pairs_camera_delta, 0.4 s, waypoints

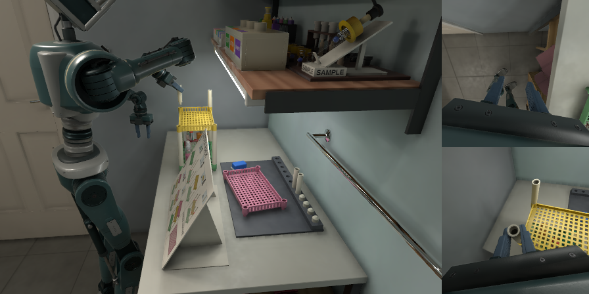R -203 -283 1372, 58 43 69, 59 36 -72, 20. L -417 -62 1512, 0 90 44, 99 7 -14, 46. Base. Camera 670, 0 -90 -44

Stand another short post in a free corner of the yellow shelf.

R: position x=+1 y=+18 z=+8 rotation rx=+0.5 ry=-0.3 rz=+0.5 grip=-20 | L: position x=+0 y=+0 z=+0 | base forward=+0 left=+0 turn_left=+0.0
